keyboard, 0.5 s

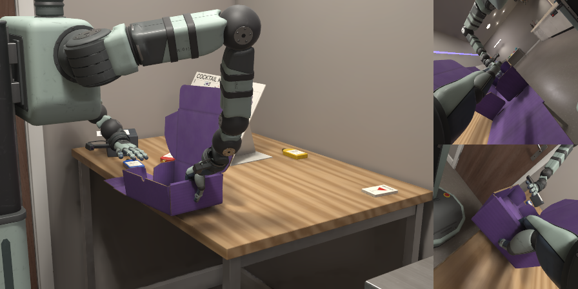R -50 497 1368, -3 100 3, -63 -5 78, 3, tips 12 39 102, 17 55 105, 4 55 103, -10 55 102. L -258 502 1597, 23 84 -49, -47 54 70, 24, tips 46 -88 62, 23 -121 81, 4 -129 86, -15 -122 82. Base. Camera 1307, 0 25 97, 100 -1 0

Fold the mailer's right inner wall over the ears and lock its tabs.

R> a1 r6 w1 x3 L> x1
